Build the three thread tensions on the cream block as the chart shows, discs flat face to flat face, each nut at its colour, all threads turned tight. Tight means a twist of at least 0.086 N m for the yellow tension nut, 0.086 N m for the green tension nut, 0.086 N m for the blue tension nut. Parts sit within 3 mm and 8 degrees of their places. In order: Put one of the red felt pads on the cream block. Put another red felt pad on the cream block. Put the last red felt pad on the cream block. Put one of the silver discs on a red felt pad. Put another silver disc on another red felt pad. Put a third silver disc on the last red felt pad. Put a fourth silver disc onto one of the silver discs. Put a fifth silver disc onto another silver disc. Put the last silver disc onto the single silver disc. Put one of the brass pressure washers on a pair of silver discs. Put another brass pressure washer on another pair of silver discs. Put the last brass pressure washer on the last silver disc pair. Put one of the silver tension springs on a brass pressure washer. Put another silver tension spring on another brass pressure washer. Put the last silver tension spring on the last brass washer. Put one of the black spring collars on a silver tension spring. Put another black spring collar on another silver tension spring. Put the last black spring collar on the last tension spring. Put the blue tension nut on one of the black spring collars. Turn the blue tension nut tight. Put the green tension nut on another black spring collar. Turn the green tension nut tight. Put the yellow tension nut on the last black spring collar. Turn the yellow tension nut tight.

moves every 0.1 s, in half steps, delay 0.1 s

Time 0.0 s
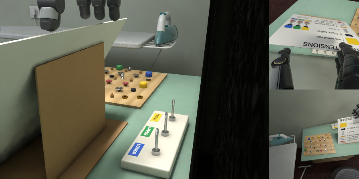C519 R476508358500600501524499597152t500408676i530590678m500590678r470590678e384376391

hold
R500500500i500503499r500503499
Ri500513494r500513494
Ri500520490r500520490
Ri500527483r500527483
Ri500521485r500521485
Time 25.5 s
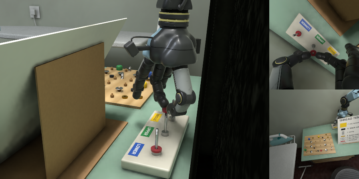C519 R518560379500600500464500593012t500478658i530606670m500514660r470606670e427418371

R500504500
R500504500
R500504500
R500504500
R500504500
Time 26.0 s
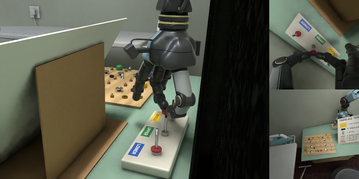C519 R518561379500600500464500593012t500478658i530606670m500514660r470606670e428419371

R500506500
R500510500
R500512500
R500510500
R500510500
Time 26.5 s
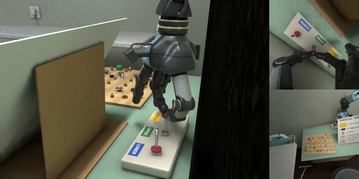C519 R518563379500600500464500593012t500478658i530606670m500514660r470606670e428420370

R500512500
R500512500
R500512500
R500512500
R500512500
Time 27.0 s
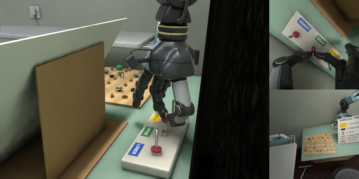C519 R518566379500600500464500593012t500478658i530606670m500514660r470606670e430422370

R500512500
R500512500
R500510500
R500510500
R500510500
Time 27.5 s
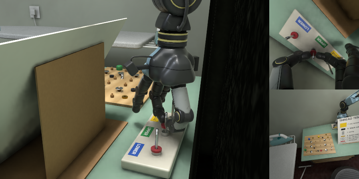C519 R517569379499600500464500593012t500478658i530606670m500514660r470606670e431424370

R500512500
R500510500
R500508500
hold
R500502500
